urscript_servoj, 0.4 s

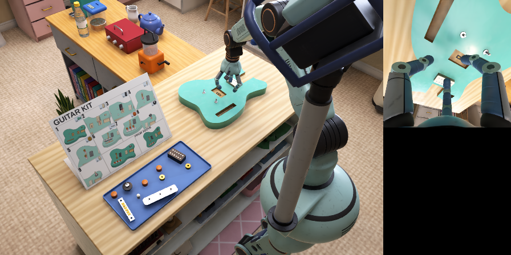R joints 20 41 93 3 41 -22, 517 -188 111, 2 0 -100, 100 0 2, 62, tips 0 -39 147, 34 20 147, -34 19 147. Torso joints 321. Base. Camera -225 743 1105, 49 -47 -74, -68 -73 1
servoj([0.3505, 0.7072, 1.6263, 0.0460, 0.7221, -0.3861])
rq_move(144)
set_thumb([0.000, -0.039, 0.147])
set_index([0.034, 0.020, 0.147])
set_middle([-0.034, 0.019, 0.147])
set_torso([0.321])
set_base([0.000, 0.000, 0.0000])

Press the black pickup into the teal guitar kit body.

servoj([0.1867, 0.6173, 1.8252, 0.0333, 0.6191, -0.2648])
set_thumb([0.000, -0.038, 0.146])
set_base([0.000, 0.000, -0.0001])
